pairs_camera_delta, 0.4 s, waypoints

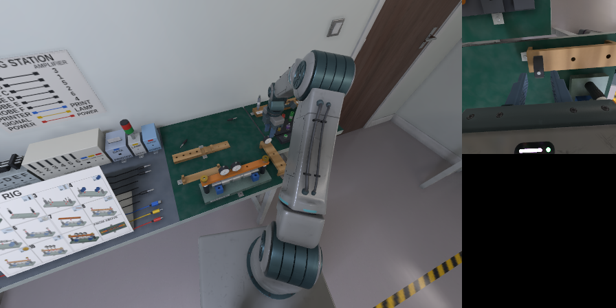R 189 -107 901, 0 62 78, 37 73 -58, 36. Base. Head -9 52. Camera 774, 0 -62 -78

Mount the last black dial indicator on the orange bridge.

position x=+0 y=+33 z=+42 rotation rx=+0.2 ry=+0.4 rz=+0.4 | base forward=+0 left=+0 turn_left=+0.0 | head pan=+0.1 tilt=+0.0
